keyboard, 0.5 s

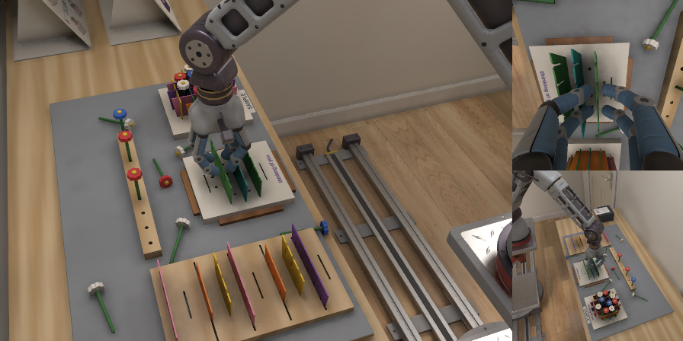R -64 700 746, 1 100 0, -95 1 -31, 12, tips 18 -14 146, 18 14 146, -18 14 146, -18 -14 146. Base. Camera 777, 0 70 72, 100 0 0

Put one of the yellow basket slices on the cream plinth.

> d37 r32 s63 z2 thumb 0 -1 0 middle 0 1 0
